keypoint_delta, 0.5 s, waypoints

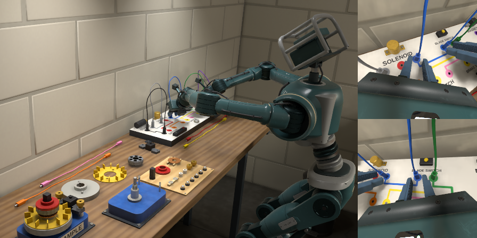R 73 646 1957, -75 63 18, 25 1 97, 26. L 9 645 1853, -33 67 67, 90 2 43, 26. Base. Camera 1523, 2 34 94, 100 -6 0

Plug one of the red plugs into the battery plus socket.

R559464471541543484526529495 L555462468516540460504528467
